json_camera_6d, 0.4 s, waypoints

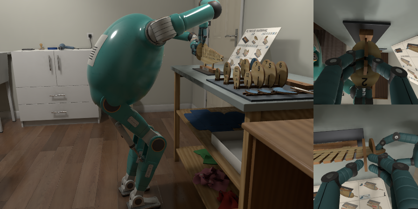R 306 -417 1793, 1 94 34, -12 -34 93, 8, tips 0 -13 145, 12 12 146, -12 13 146. L 299 -353 1866, 13 66 -74, 99 -5 13, 0, tips 0 9 145, 12 -8 146, -12 -8 146. Base. Camera 1017, -1 -97 -24
{"right": {"position": [0.306, -0.417, 1.793], "rotation": [-0.993, 0.049, -0.112, -0.122, -0.337, 0.934], "gripper": 0.008, "thumb": [0.000, -0.013, 0.145], "index": [0.012, 0.012, 0.146], "middle": [-0.012, 0.013, 0.146]}, "left": {"position": [0.299, -0.353, 1.866], "rotation": [-0.052, 0.746, 0.663, 0.990, -0.048, 0.133], "gripper": 0.000, "thumb": [0.000, 0.009, 0.145], "index": [0.012, -0.008, 0.146], "middle": [-0.012, -0.008, 0.146]}, "base": [0.000, 0.000, 0.000]}

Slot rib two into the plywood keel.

{"right": {"position": [0.302, -0.435, 1.803], "rotation": [-0.989, 0.050, -0.140, -0.148, -0.395, 0.907], "gripper": 0.015, "thumb": [0.000, -0.017, 0.146], "index": [0.012, 0.015, 0.146], "middle": [-0.012, 0.016, 0.146]}, "left": {"position": [0.299, -0.353, 1.866], "rotation": [-0.052, 0.746, 0.664, 0.990, -0.049, 0.133], "gripper": 0.000, "thumb": [0.000, -0.010, 0.135], "index": [0.012, 0.008, 0.139], "middle": [-0.012, 0.009, 0.138]}, "base": [0.000, 0.000, 0.000]}
